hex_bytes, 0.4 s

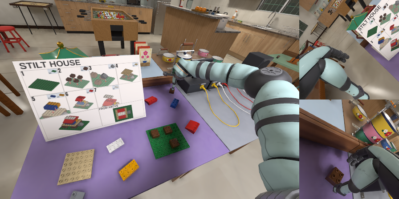R 195 410 569, 0 100 -1, 27 0 96, 58, tips 13 4 104, 17 74 106, 4 74 105. L -405 89 33, 0 100 0, 34 0 -94, 81, tips 13 10 103, 18 -89 104, 3 -90 105. Base. Head -21 29. Camera 1243, 7 69 72, 100 -10 0

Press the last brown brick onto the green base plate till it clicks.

7FD80F805800800800483800800800800800800800800800800800800800800800000800800800800800800800800800800800800800800
